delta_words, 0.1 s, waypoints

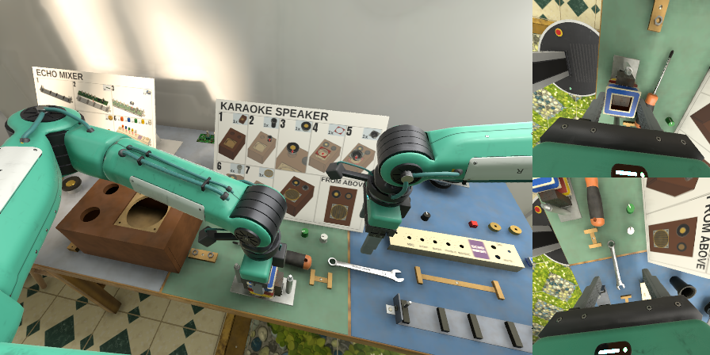R 203 467 289, 1 100 0, 22 0 98, 76. L -14 526 225, 1 100 0, 22 -1 98, 57. Base. Camera 600, -1 73 69, 100 1 0

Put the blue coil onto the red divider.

R right 0 tipaway 0 L down 14 close 6 B500500500
